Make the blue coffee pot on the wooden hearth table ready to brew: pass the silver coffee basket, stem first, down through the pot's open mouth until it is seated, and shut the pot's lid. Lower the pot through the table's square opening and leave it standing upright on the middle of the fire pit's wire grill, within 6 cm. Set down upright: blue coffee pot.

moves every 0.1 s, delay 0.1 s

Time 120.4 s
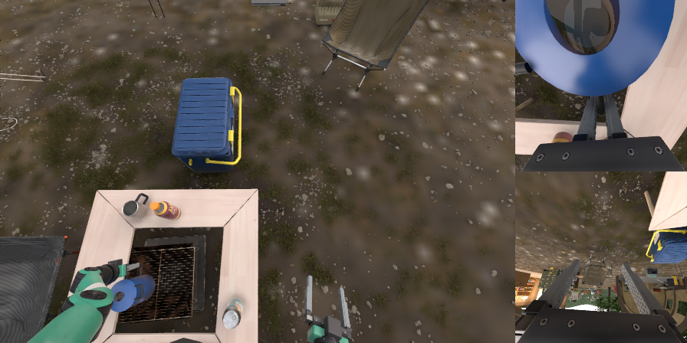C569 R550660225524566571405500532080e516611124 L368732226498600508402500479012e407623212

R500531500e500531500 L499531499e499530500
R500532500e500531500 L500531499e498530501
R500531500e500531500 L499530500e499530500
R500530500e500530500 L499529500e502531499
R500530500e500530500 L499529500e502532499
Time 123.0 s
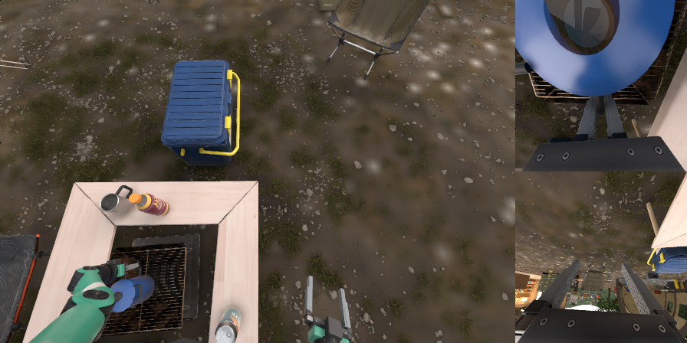C568 R550659225524566571405500532080e516611124 L368730226499600506402500478012e409624211

hold
hold
hold
L498500500500500500520
L499500500
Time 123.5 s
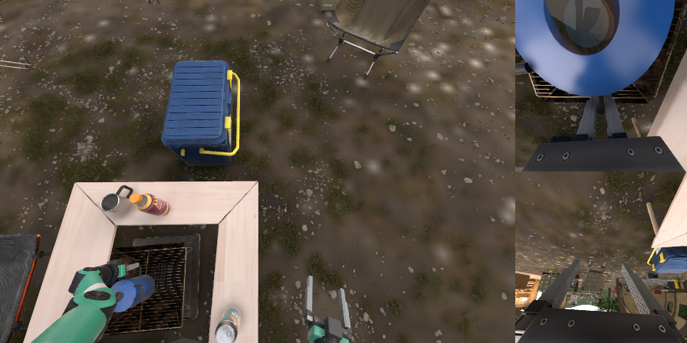C569 R550659225524566571405500532080e516611124 L368730226498600508402500478012e410624211

hold
hold
R500500500
hold
L500498500500500502500
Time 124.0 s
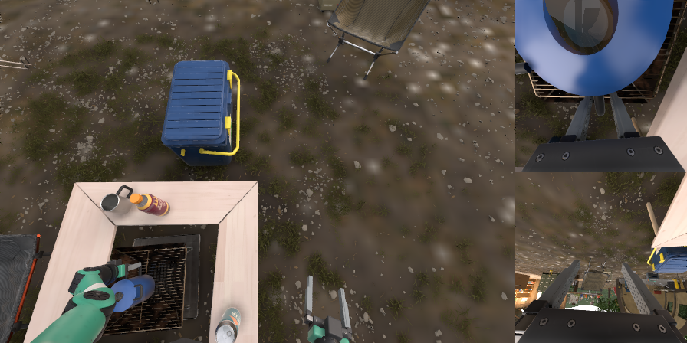C569 R550659225524566571405500532080e516611124 L368731226498600508402500479032e409624211

L500492499502500505500
L500484498503499510500
L502476497505499515500
L502466497506498519500
L502456497507498522500
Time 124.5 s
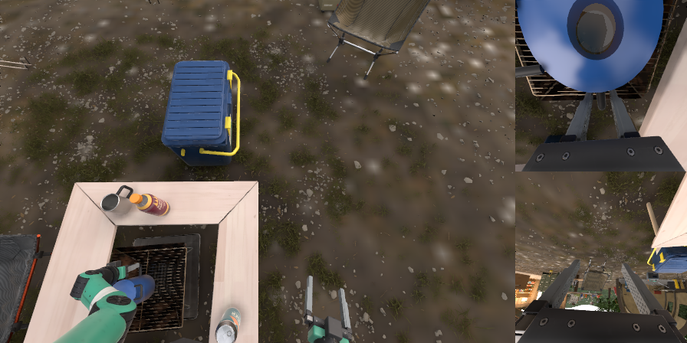C569 R550659225524566571405500533080e516611124 L368726226488599511403490478032e420628208

L501445498507498523503
L500436499507499523500
L500431501506500523507
L499428503505500522500
L499433504504500519500
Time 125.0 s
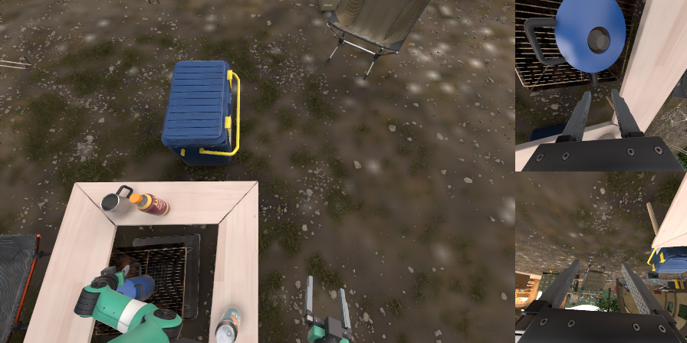C569 R550659225524566571405500533080e516611124 L368704225460590518410465474039e447629202

L499443504503500516500
L499459503502501511500
L499476501
L499488501
hold
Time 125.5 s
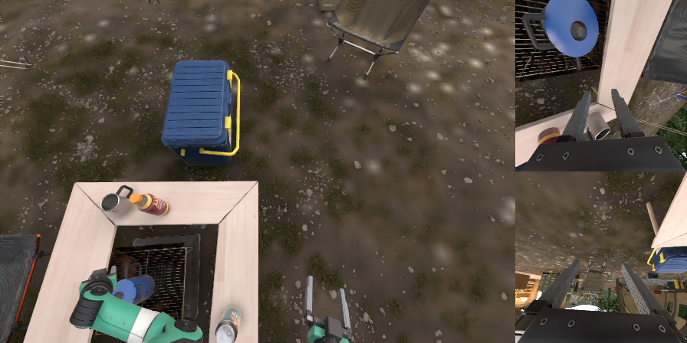C569 R550659225524566571405500532080e516611124 L368686226445581521417450474039e460626198

hold
L500500500
hold
hold
hold
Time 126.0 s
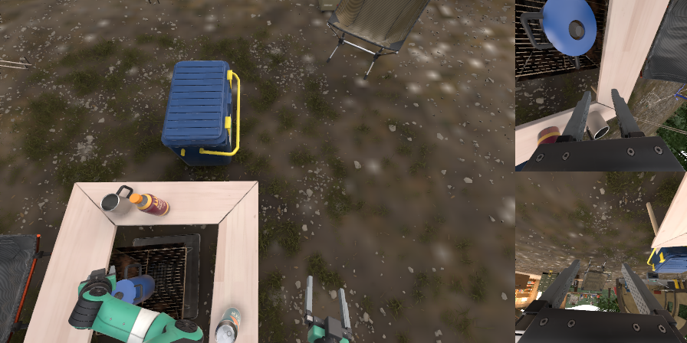C569 R550659225524566571405500532080e516611124 L368685227445581521417450474039e460626198

hold
hold
hold
hold
hold
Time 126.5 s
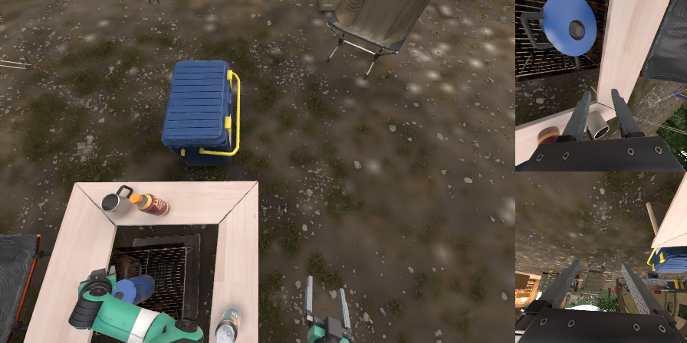C569 R550659225524566571405500532080e516611124 L368686226445581521417450474039e460626198

done
